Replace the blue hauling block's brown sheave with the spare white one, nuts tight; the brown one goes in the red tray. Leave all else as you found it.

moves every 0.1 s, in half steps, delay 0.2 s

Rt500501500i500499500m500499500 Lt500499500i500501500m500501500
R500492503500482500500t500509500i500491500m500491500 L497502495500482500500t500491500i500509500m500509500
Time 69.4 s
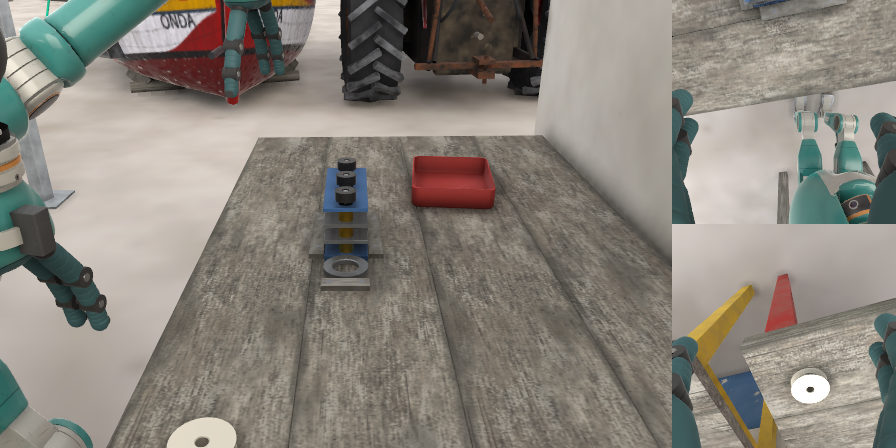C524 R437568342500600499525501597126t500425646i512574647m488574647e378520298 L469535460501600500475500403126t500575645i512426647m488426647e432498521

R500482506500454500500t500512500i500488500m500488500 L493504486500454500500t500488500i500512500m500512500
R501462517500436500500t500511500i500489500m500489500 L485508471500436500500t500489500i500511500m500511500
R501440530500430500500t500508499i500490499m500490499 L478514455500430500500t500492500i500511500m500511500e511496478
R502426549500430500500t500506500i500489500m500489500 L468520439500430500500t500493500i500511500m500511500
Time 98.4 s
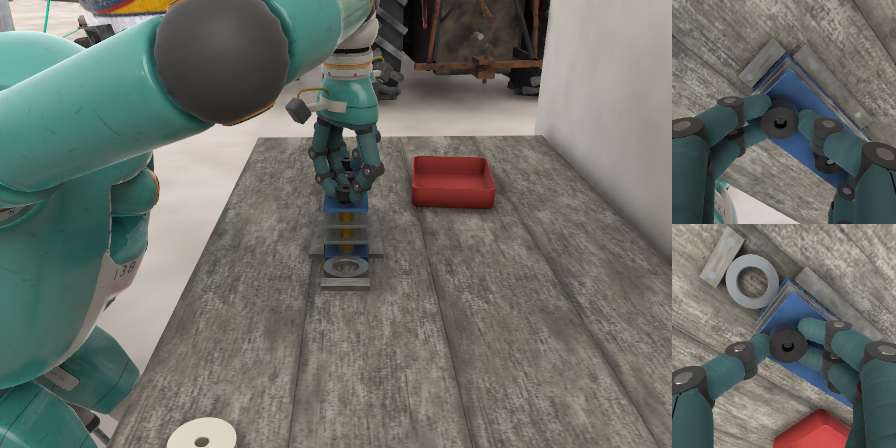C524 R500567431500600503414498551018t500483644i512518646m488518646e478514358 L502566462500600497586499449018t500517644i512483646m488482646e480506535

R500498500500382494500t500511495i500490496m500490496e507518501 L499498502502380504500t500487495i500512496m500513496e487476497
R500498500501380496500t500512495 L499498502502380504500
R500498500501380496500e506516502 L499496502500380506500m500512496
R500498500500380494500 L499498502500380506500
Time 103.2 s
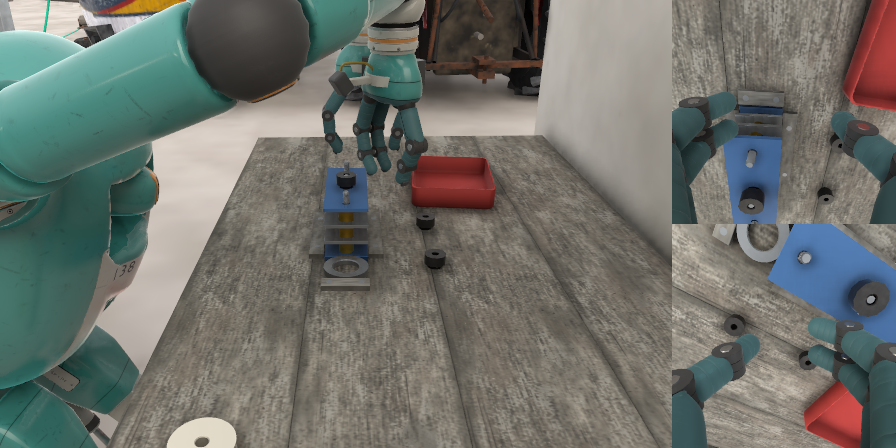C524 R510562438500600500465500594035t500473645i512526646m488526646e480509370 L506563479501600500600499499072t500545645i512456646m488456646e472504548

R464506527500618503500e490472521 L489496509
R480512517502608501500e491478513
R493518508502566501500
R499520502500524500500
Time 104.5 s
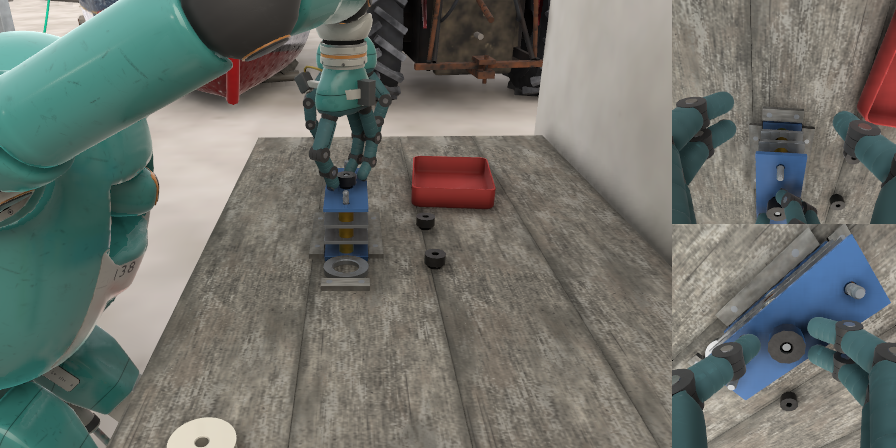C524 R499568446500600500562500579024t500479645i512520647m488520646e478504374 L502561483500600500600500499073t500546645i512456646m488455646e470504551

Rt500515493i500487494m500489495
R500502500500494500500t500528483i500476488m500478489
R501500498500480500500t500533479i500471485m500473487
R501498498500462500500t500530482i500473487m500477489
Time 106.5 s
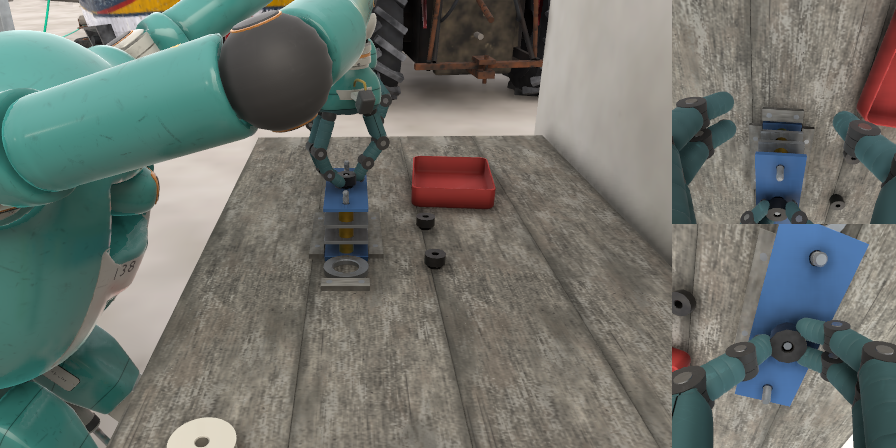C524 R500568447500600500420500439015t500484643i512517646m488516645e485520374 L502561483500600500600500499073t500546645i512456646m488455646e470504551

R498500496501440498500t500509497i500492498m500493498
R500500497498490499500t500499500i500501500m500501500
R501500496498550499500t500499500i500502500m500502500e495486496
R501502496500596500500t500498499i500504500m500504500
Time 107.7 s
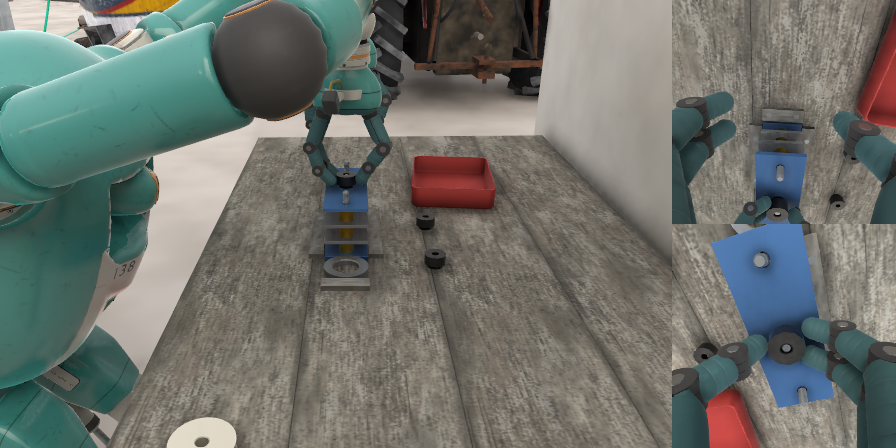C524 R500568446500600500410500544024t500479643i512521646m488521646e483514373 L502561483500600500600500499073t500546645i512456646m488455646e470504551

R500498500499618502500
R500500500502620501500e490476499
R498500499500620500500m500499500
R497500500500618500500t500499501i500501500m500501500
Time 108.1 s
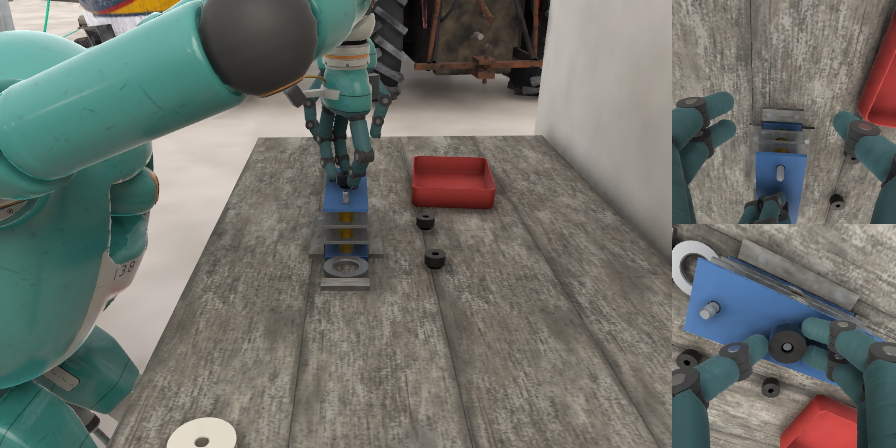C524 R500568446500600500476500597024t500480643i512521646m488521646e481509373 L502561483500600500600500499073t500546645i512456646m488455646e470504551

R499502502500618500500m500501500e489476506
R499500502500618500500
R499498502502618501500t500498500i500501500e486472507
R499498502500618503500t500498501m500501501
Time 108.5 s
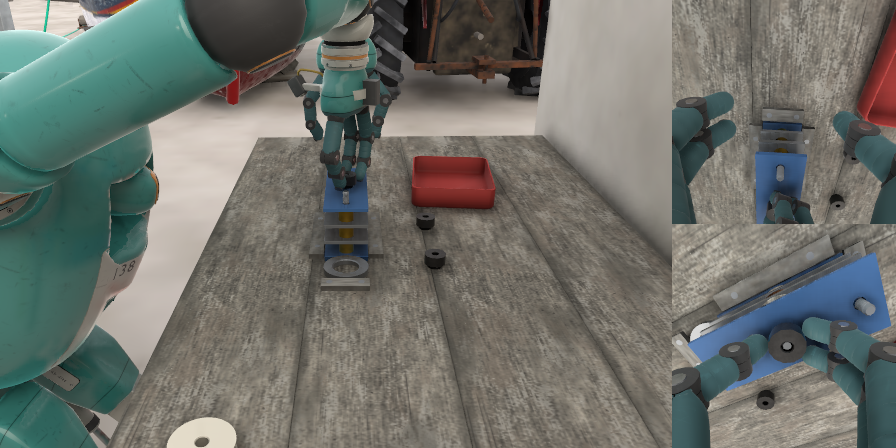C524 R500568446501600500568500573026t500479644i512522646m488521646e478504374 L502561483500600500600500499073t500546645i512456646m488455646e470504551

R500500500499620502500t500497501i500501500m500502501e484470510
R499500502500620500500
R499500502500618500500
R500500503500618500500e483470514
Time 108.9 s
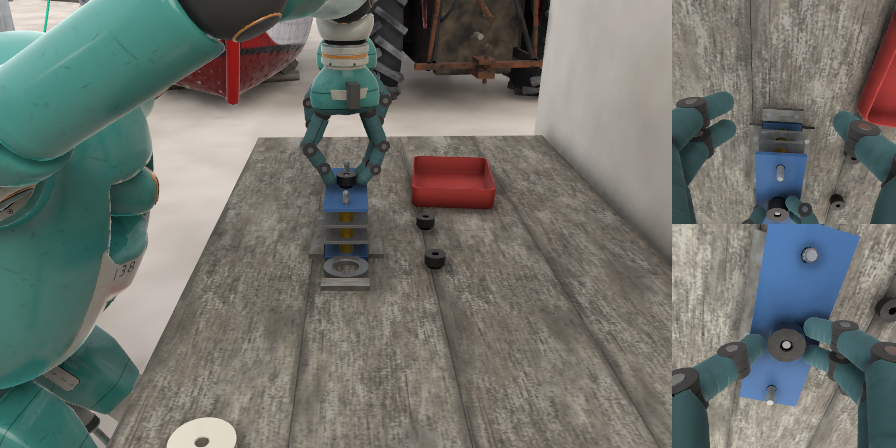C524 R500568446500600500600500504029t500477645i512523646m488523646e475498376 L502561483500600500600500499073t500546645i512456646m488455646e470504551

R500500503499618502500
R500498503499618502500t500504500i500497500m500496500e480468517
R502500501500618500500i500496500m500495500
R502500501500610500500t500504500
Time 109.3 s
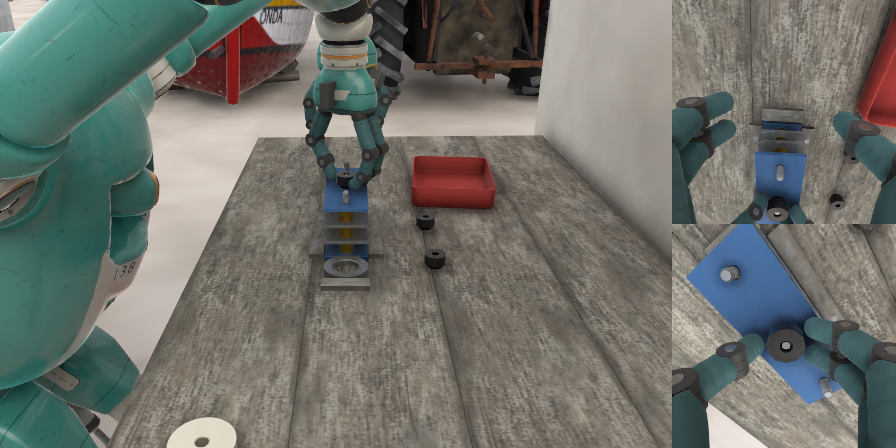C524 R499568446500600500559500419029t500477645i512522646m488522647e472492379 L502561483500600500600500499073t500546645i512456646m488455646e470504551

R500500500500574500500t500504500i500496500m500495500
R502500501500532500500t500501500i500499500m500499500
R500500503500508500500t500513495i500491497m500491497
Rt500525488i500481492m500481492
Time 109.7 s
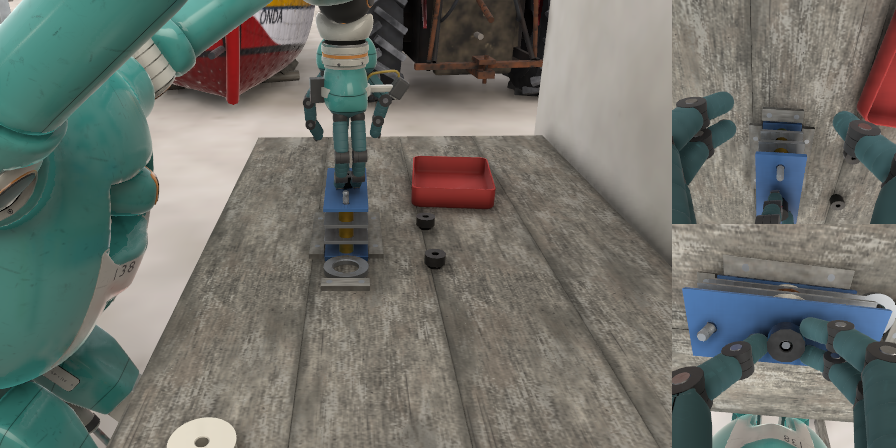C524 R500568446500600500508500400021t500480645i512519646m488518647e469488381 L502561483500600500600500499073t500546645i512456646m488455646e470504551

R500500500t500531482i500475488m500475488
Rt500529483i500475489
Rt500530483i500475489m500475488
Rt500530483i500474489m500474488
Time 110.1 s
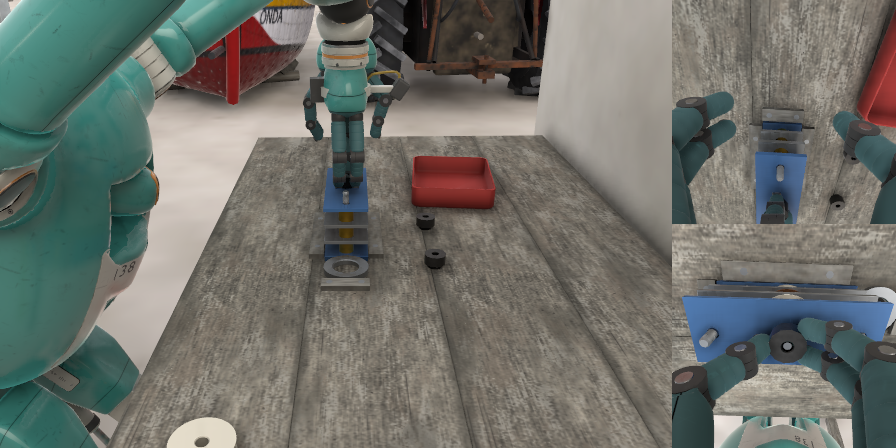C524 R500568447500600500507500400016t500484644i512518645m488516646e469488382 L502561483500600500600500499073t500546645i512456646m488455646e470504551

Rt500532481i500473488m500473487
R498496499
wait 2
R498496499500452500500t500527486i500478491m500478491e521530479
R498496496500402500500t500523489i500481493m500481493
R498496496503382500500t500520491i500483494m500483494
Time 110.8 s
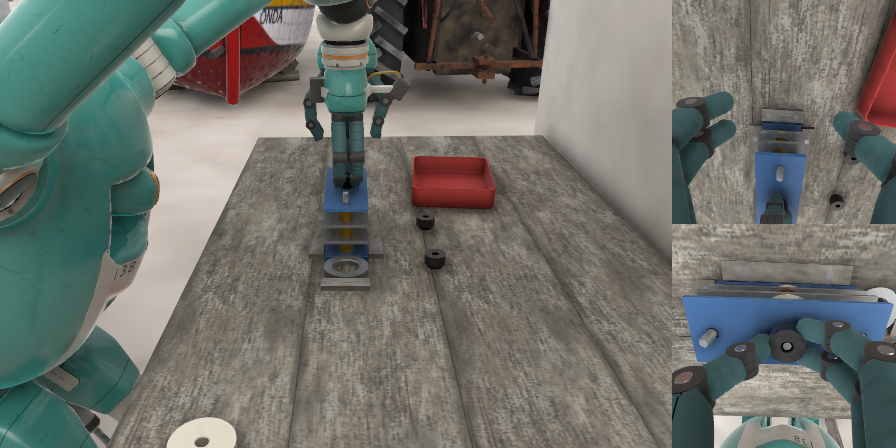C524 R500568447500600499520499402016t500484644i512517646m488516646e471491380 L502561483500600500600500499073t500546645i512456646m488455646e470504551

R498498496501380498500t500519492i500485495m500485494e517530483
R498498496500378500500t500518492i500486494m500486494
R498498496500380500500t500517493i500487495m500487495e515526489
R501498496500380500500t500516493m500488495
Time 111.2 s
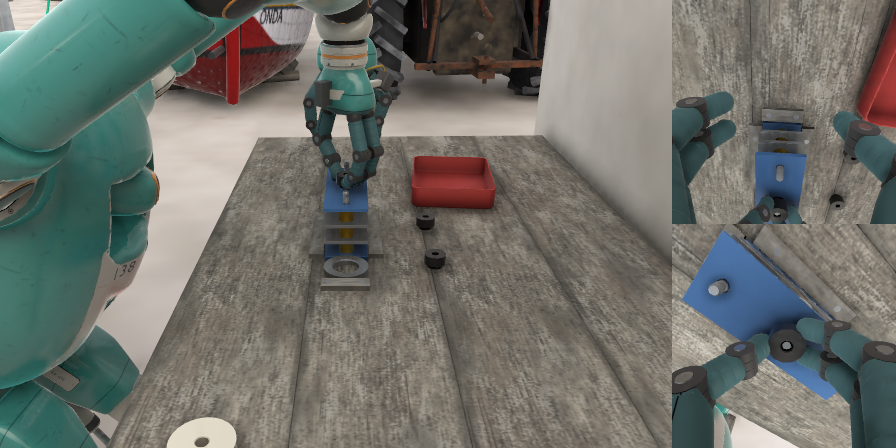C524 R499568446500600500583500444016t500483645i512517646m488516646e476499376 L502561483500600500600500499073t500546645i512456646m488455646e470504551

R500498494501378498500i500488495e513528490
R501498496500380500500t500515494i500488496
R501498496500380500500m500489496e511524494
R501498496500380500500
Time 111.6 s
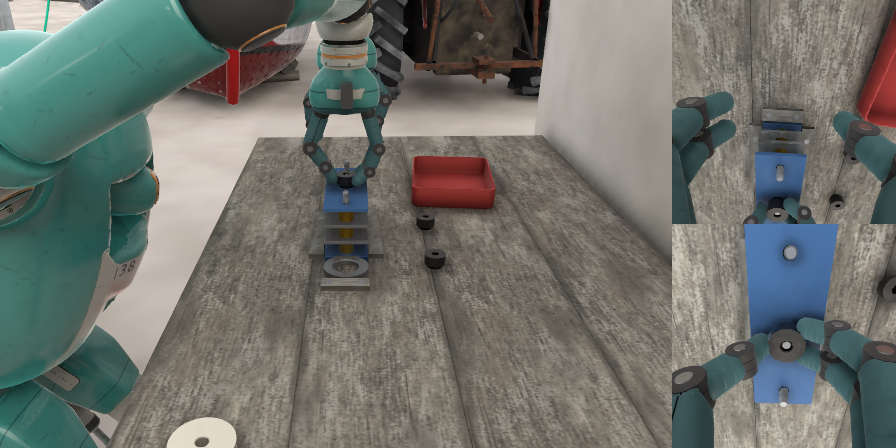C524 R499568446500600500592500539017t500483645i512518646m488516646e479505374 L502561483500600500600500499073t500546645i512456646m488455646e470504551

R501498496501380498500
R503498497501380498500t500514494e508520497
R503498497500380500500m500488495
R501498498498380499500i500487495
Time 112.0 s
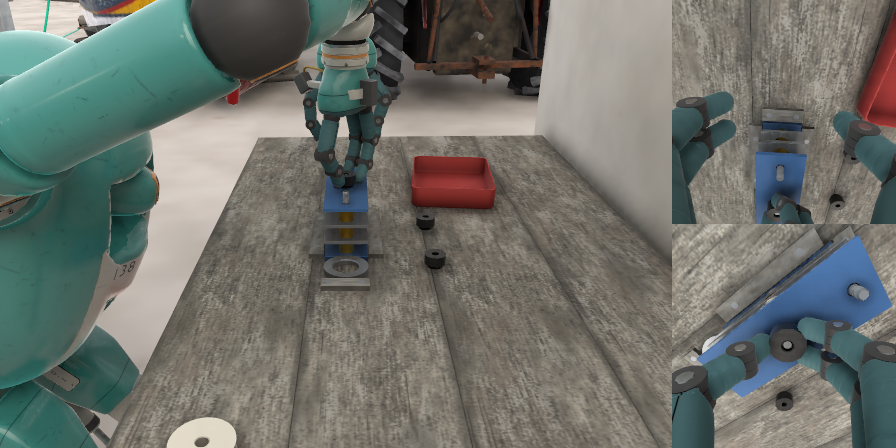C524 R500568446500600501538499592017t500483645i512518646m488516646e481510373 L502561483500600500600500499073t500546645i512456646m488455646e470504551

R501498498498380499500t500513495e507516504
R501498498500380500500e503506503
R501498498500380500500
R501498498501380498500e506516500
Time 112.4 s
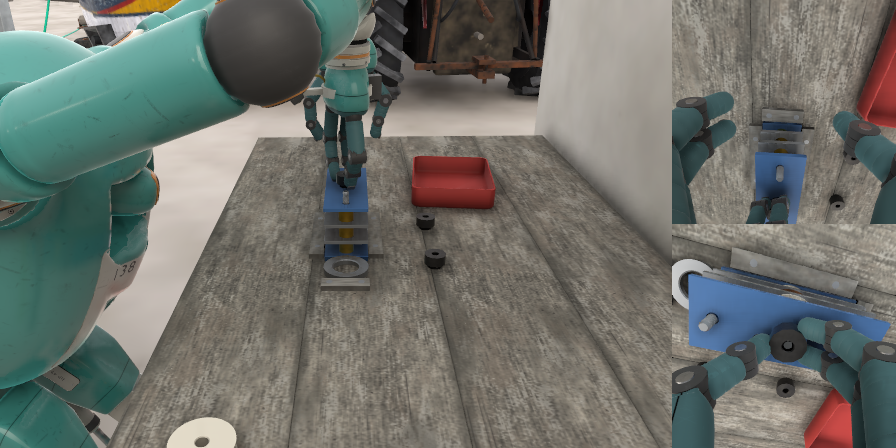C524 R500568446500600500452500588017t500483645i512518646m488517646e483514373 L502561483500600500600500499073t500546645i512456646m488455646e470504551

R501498498501380498500
R498498499500378500500
R498498499498380499500e506518500
R498498499500380500500
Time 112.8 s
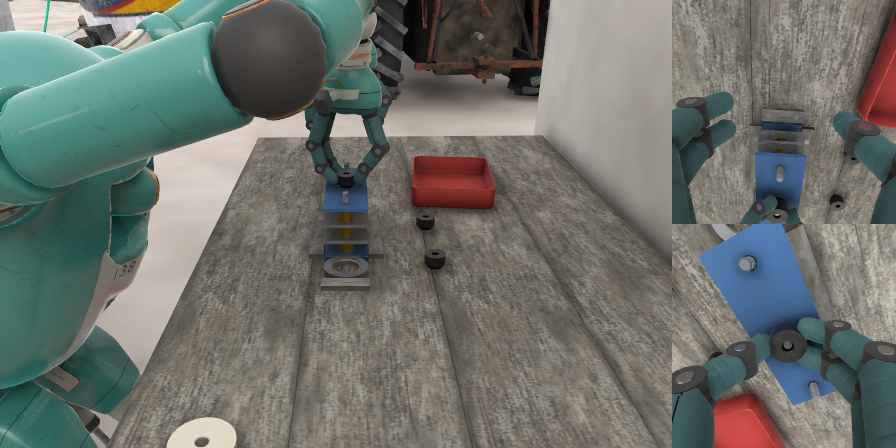C524 R500567446500600501402500518017t500483645i512518646m488517646e484518373 L502561483500600500600500499073t500546645i512456646m488455646e470504551

R498498499500380500500e504516498
R500498497500380500500
R498498496501388498500t500511496i500492497m500491497
R498500496500432500500t500504499i500497499m500497499
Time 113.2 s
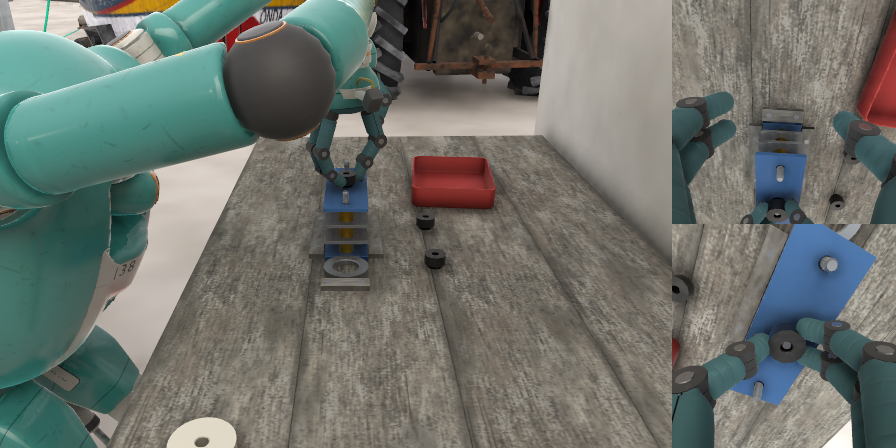C524 R500567447500600500424500435017t500483645i512517646m488516646e485522374 L502561483500600500600500499073t500546645i512456646m488455646e470504551

R500500497498488499500t500499500i500501500m500501500e499494502
R501500496498550499500t500499499i500503500m500503500
R501500496499594502500t500498499i500504500m500504500
R501500496499616502500t500498499i500505500m500505500e494480498
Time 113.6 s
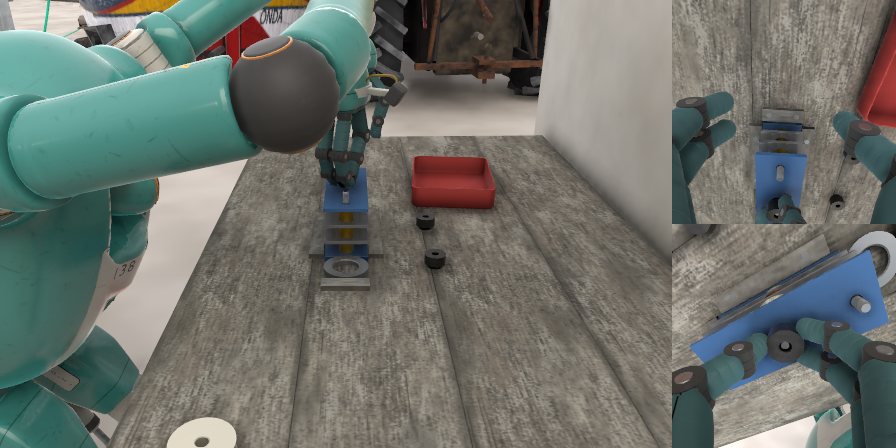C524 R500567447500600500450500414020t500480646i512518646m488517646e485522374 L502561483500600500600500499073t500546645i512456646m488455646e470504551

R501500498499620502500t500497500
R500500500500618500500m500503500
R500500500500620500500e493478496
R498500499500620500500
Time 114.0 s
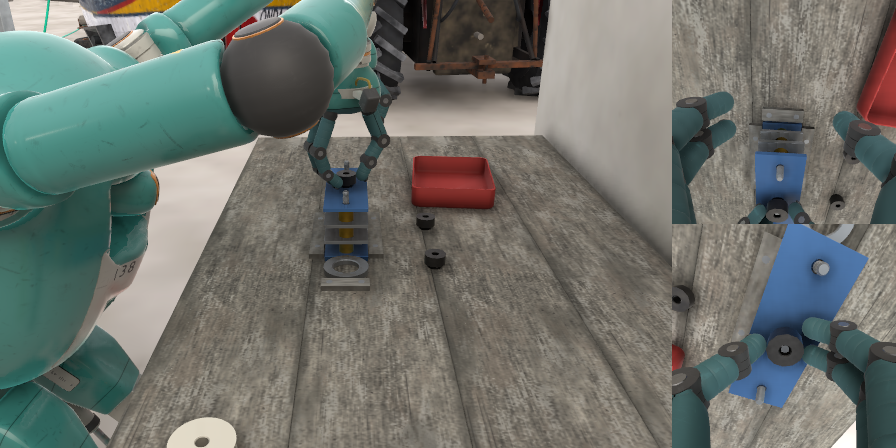C524 R500567446500600500400500490029t500476645i512523646m488522646e484519373 L502561483500600500600500499073t500546645i512456646m488455646e470504551

R498500499500618500500e491476498
R498502499499618502500
R500498500499618502500
R500498500500618500500e490476499
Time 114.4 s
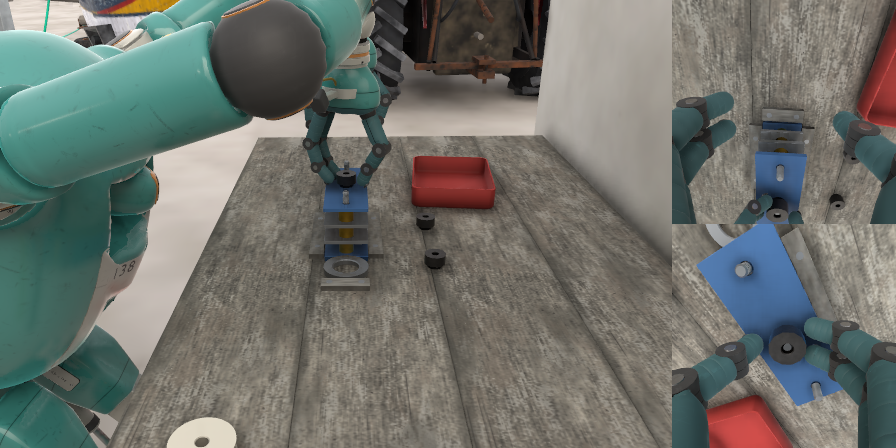C524 R500567446500600500422500563030t500476645i512523646m488523646e483514373 L502561483500600500600500499073t500546645i512456646m488455646e470504551

R500500500500618500500
R497500500502618501500e490476499
R497500500500620500500
R497498500500618500500e489474504
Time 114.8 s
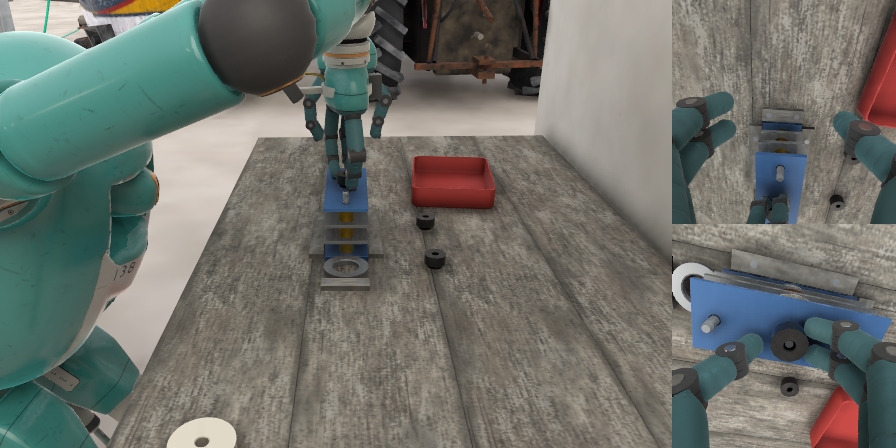C524 R500567445500600500509500600030t500476645i512523646m488523646e481509373 L502561483500600500600500499073t500546645i512456646m488455646e470504551

R499500502499618502500
R499500502502620501500e488474505
R499500502500618500500
R499500502500618500500e485470508
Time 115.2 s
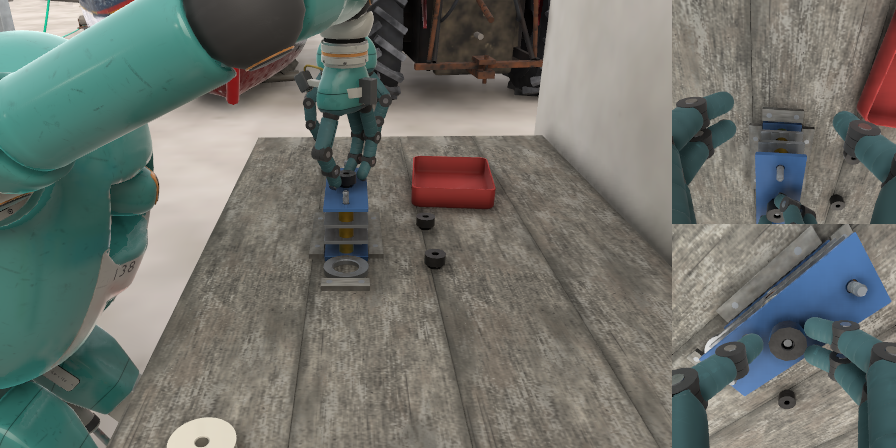C524 R500567446500600500583500556030t500476645i512523646m488523646e478504374 L502561483500600500600500499073t500546645i512456646m488455646e470504551

R500500503500618500500
R502500501500618500500e484470510
R502500501500618503500
R500500503502620501500e483470514
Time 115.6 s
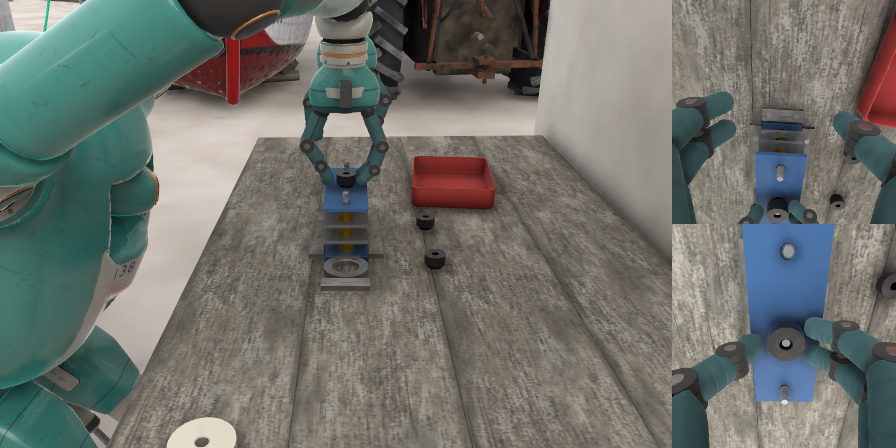C524 R499567446500600500599500483030t500476645i512523646m488523646e475498376 L502561483500600500600500499073t500546645i512456646m488455646e470504551

R500500503500618500500t500504500i500497500m500496500
R500498500499618502500t500505500i500496500
R500500500499612502500t500505500m500495500e481472516
R502500501500574500500t500505500i500496500m500495500
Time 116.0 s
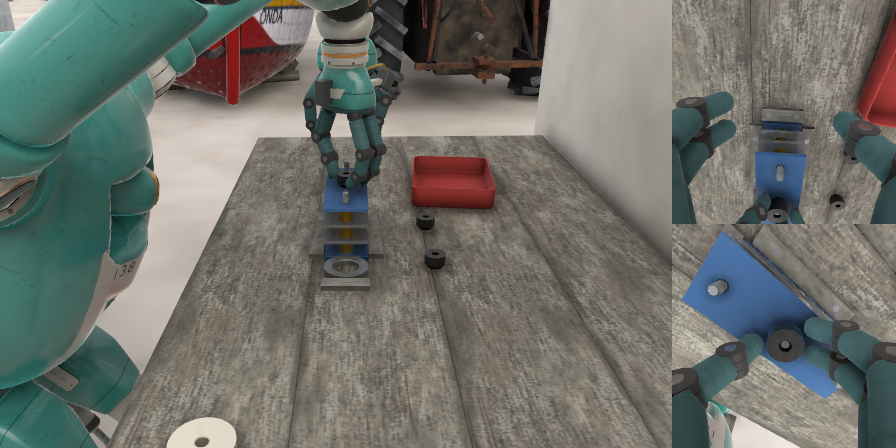C524 R500567446500600500540500408025t500478645i512521646m488521646e472492379 L502561483500600500600500499073t500546645i512456646m488455646e470504551

R500500503500532500500t500499500i500496501
R502500501500510500500t500503499i500499500m500499500
Rt500509497i500495498m500494498
R500500500t500516494i500490496m500490496
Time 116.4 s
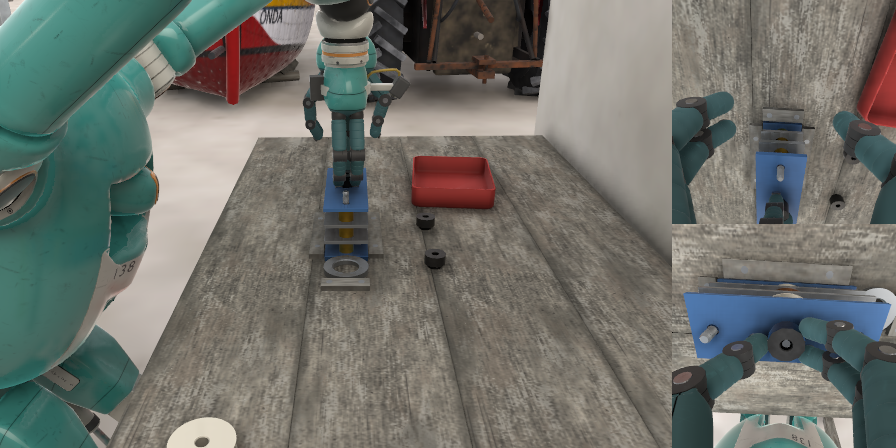C524 R500567446500600500506500400022t500480646i512519647m488518647e470489381 L502561483500600500600500499073t500546645i512456646m488455646e470504551

Rt500516494i500489496m500489496
R500500500500492500500t500516494i500488496m500488496
R498500499500450500500e516524485
R500500497500406500500
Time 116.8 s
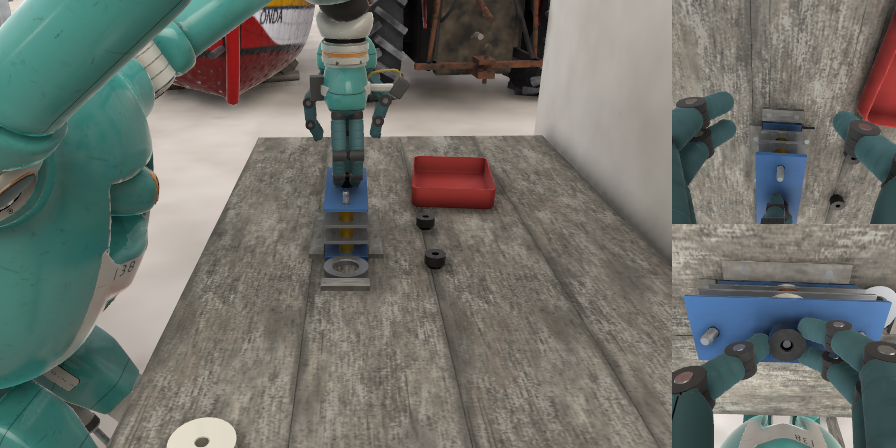C524 R500567447500600500513500401018t500482645i512518646m488517646e470490380 L502561483500600500600500499073t500546645i512456646m488455646e470504551

R501500496500386500500i500487496
R501500496501382498500
R501500496501380498500e516530485
R501500496500380500500
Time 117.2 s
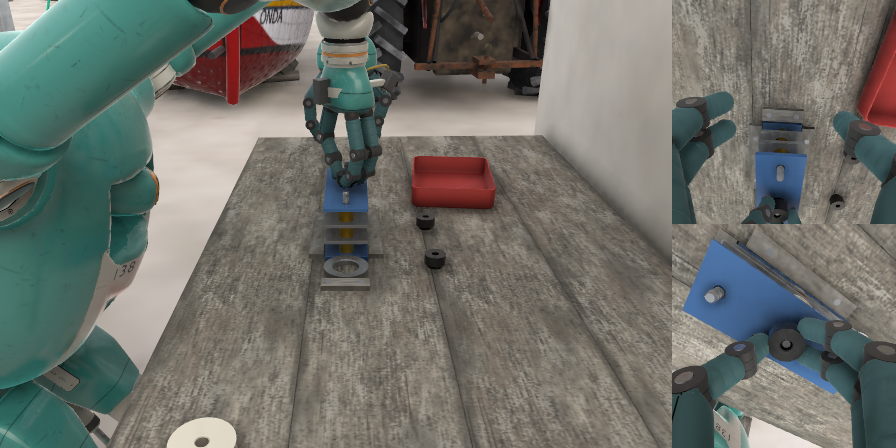C524 R499567446500600500576500435018t500482645i512518646m488516646e475498376 L502561483500600500600500499073t500546645i512456646m488455646e470504551

R500500497500380500500e513526490
R501500496501380498500
R501500496501380498500e512524492
R503500497500380500500
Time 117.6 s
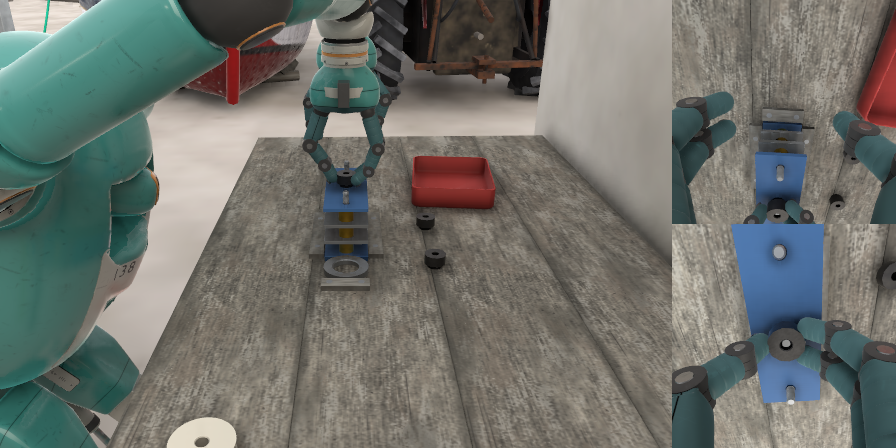C524 R499567446500600500598500518018t500482645i512518646m488516646e478504374 L502561483500600500600500499073t500546645i512456646m488455646e470504551

R501500498498380499500
R501500498500380500500e510524498
R501500498500378500500
R501500498500380500500e508522497
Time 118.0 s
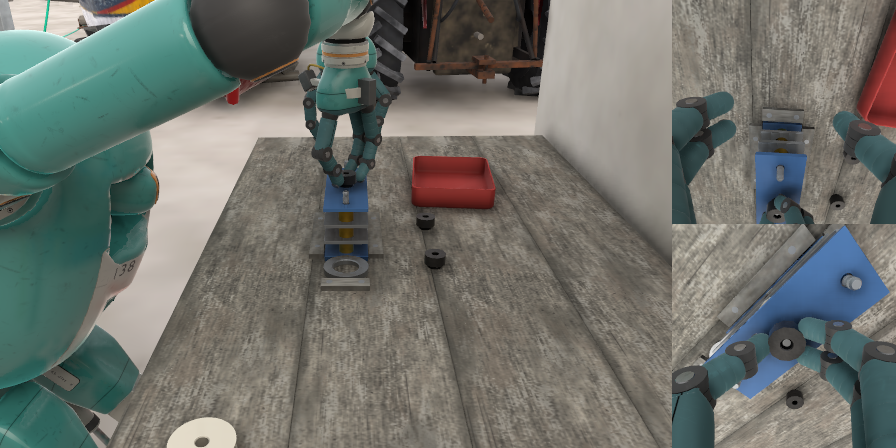C524 R500567446500600500548500588018t500483645i512519647m488516646e481509373 L502561483500600500600500499073t500546645i512456646m488455646e470504551

R501500498501380498500e504510498
R501502498501380498500
R500502497498378499500e507518501
R500502497498380499500t500514494i500486494
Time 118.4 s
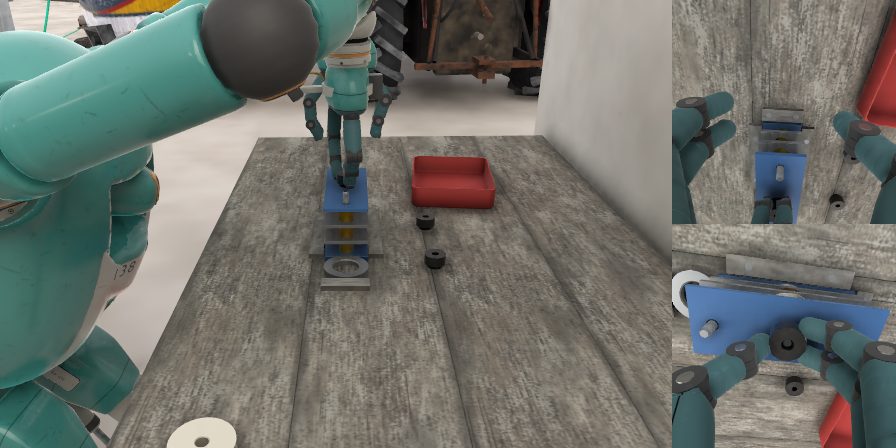C524 R500567446500600501452499588018t500483645i512519647m488517646e482513373 L502561483500600500600500499073t500546645i512456646m488455646e470504551

R498502499500380500500e507520501
R498502499500378500500
R498502499500380500500e506516502
R500502497498380499500
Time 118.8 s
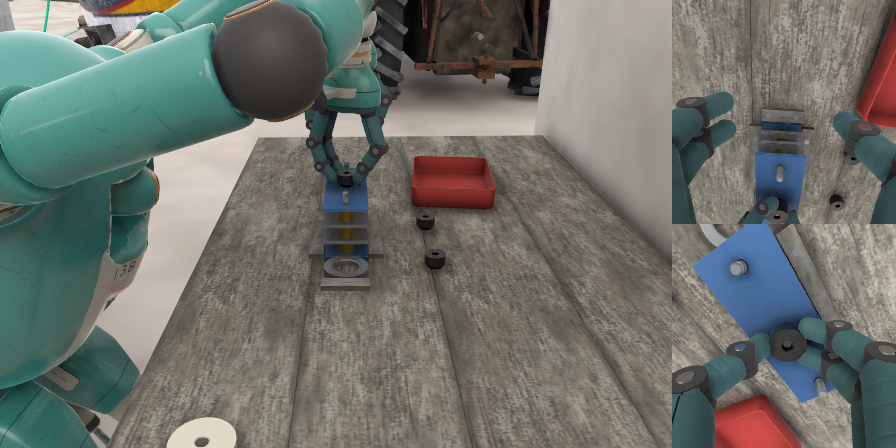C524 R500567446500600501402500518018t500483645i512518646m488517646e484518373 L502561483500600500600500499073t500546645i512456646m488455646e470504551

R498502496498378499500
R498502496500378500500e506520502
R498502496500380500500
R498502496500388500500t500512496i500491497m500492497e503512500
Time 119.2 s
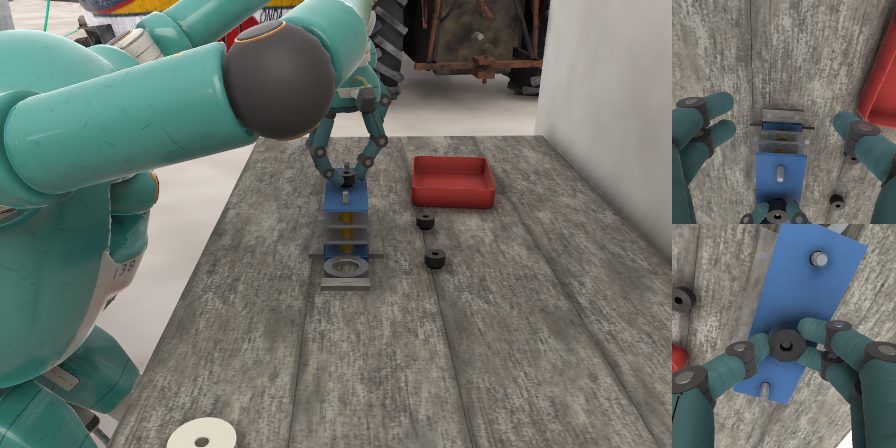C524 R500567447500600500424500435018t500482645i512518646m488516646e485522374 L502561483500600500600500499073t500546645i512456646m488455646e470504551

R501502496500432500500t500504498i500497499m500498499
R501502496498488499500t500499500i500501500m500501500
R501502496498548499500t500499500i500503500m500503500
R501502496499592502500t500498500i500504500m500504500
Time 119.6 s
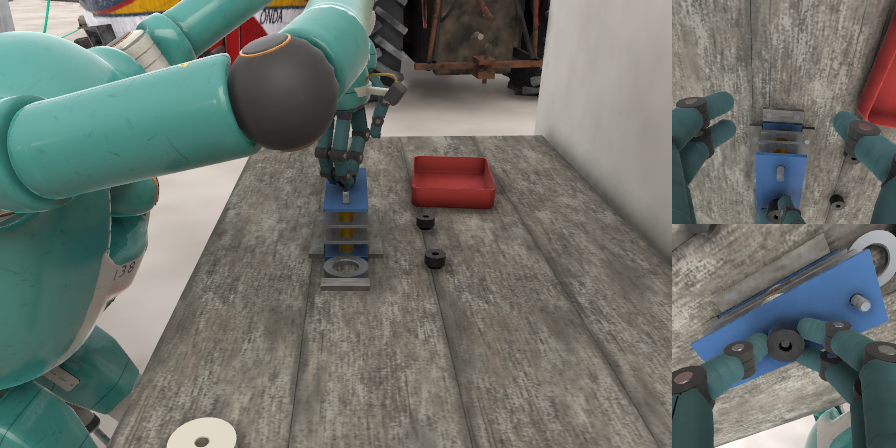C524 R500567447500600500454500411020t500480646i512518646m488516646e486523374 L502561483500600500600500499073t500546645i512456646m488455646e470504551

R503500497499612502500t500498499i500505500m500505500e494482492
R501500498500614500500t500498499i500502500
R500500500500614500500
R500500500499612502500m500501500e493478499
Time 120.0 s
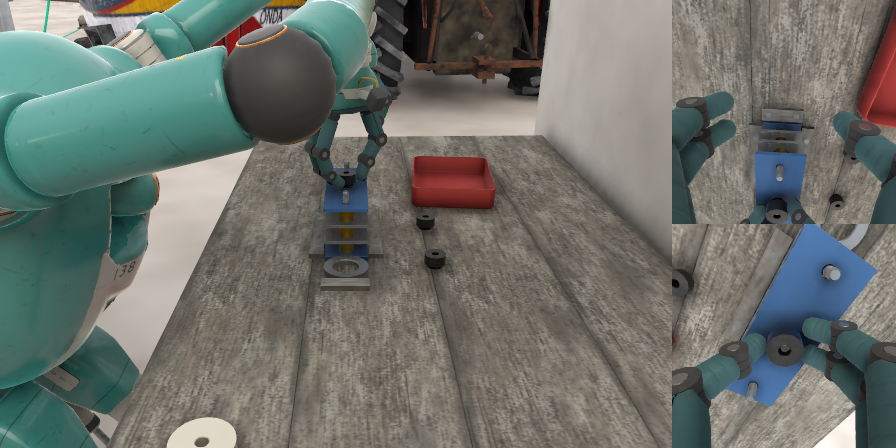C524 R500567446500600500403500476028t500477645i512522646m488522646e485520373 L502561483500600500600500499073t500546645i512456646m488455646e470504551

R500498500499612502500t500499500m500501500
R498500499500614500500i500501500m500501500
R498500499500612500500e493480496
R498500499500612500500i500501500m500501500
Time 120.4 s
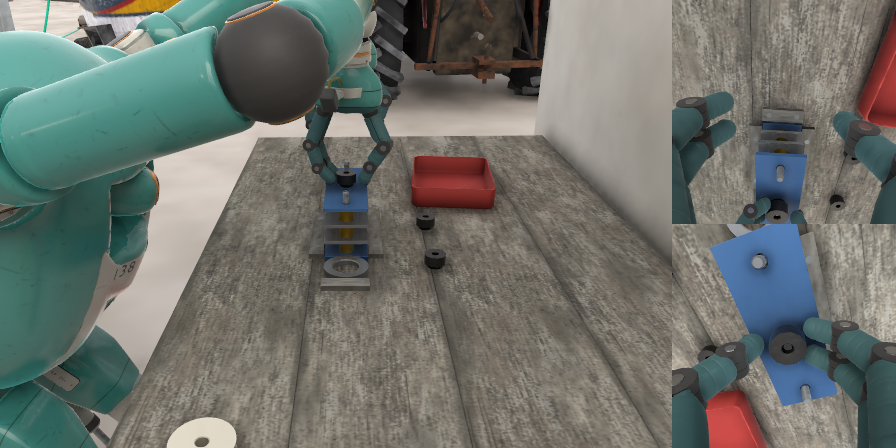C524 R500567446500600500412500547030t500476645i512522646m488523646e484516373 L502561483500600500600500499073t500546645i512456646m488455646e470504551

R500498500500614500500i500501500
R500500500499614502500i500500501e492478503
R500500500500612500500i500500501
R497500500500612500500e490476502
